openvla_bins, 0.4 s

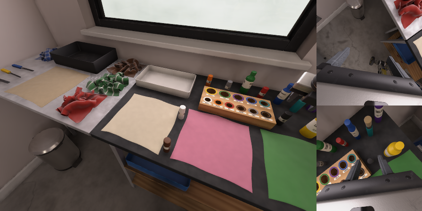R 499 -9 451, 37 38 85, 67 52 -53, 50. L -472 85 240, -8 51 86, 95 -21 22, 110. Base. Head -8 45. Camera 438, 0 -71 -71

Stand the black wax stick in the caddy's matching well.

128 136 137 128 129 128 94 128 128 128 128 128 128 255 128 128 128 128 128
